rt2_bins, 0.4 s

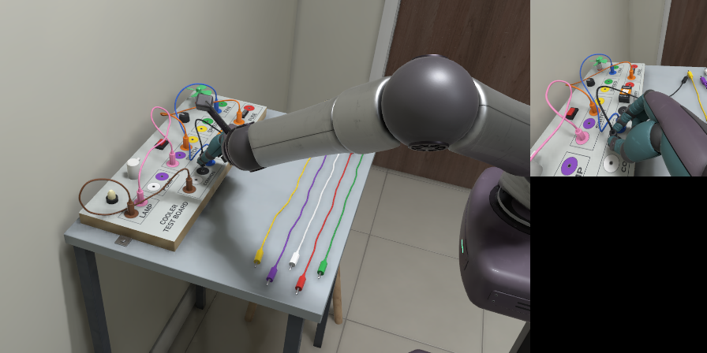R 647 -33 886, 65 -7 -75, -8 -100 2, 0, tips 15 36 124, 16 58 125, 7 44 64, -10 42 57, -22 41 52. Base. Camera 288 787 1534, 22 -76 -61, -94 -32 7

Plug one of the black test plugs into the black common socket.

0 128 128 123 128 128 128 255 128 128 128 128 128 128 128 128 128 128 128 128 128 128 128 128 128 128
